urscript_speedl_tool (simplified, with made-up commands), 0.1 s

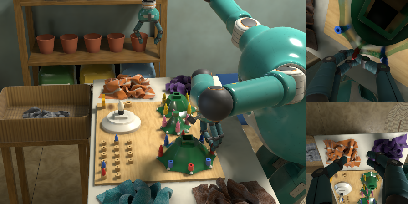R -12 750 1994, 0 100 0, 99 0 10, 47, tips 0 -32 145, 12 32 147, -12 31 147. L 212 901 1398, 20 97 -17, -52 25 82, 0, tips 0 5 142, 12 -14 148, -12 0 143. Base. Camera 1714, 0 47 88, 100 -1 0

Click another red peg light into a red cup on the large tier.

right: speedl(in_tool([0.000, 0.000, 0.000, 0.00, 0.00, 0.00]), a=5)
right: rq_move(160)
right: set_thumb([0.000, 0.000, 0.000])
right: set_index([0.000, 0.000, 0.000])
right: set_middle([0.000, 0.000, 0.000])
left: speedl(in_tool([-0.002, 0.000, -0.021, 0.00, 0.00, 0.00]), a=5)
left: rq_move(255)
left: set_thumb([0.000, 0.045, 0.015])
left: set_index([0.000, -0.066, 0.021])
left: set_middle([0.000, -0.021, 0.005])
set_base([0.000, 0.000, 0.00])
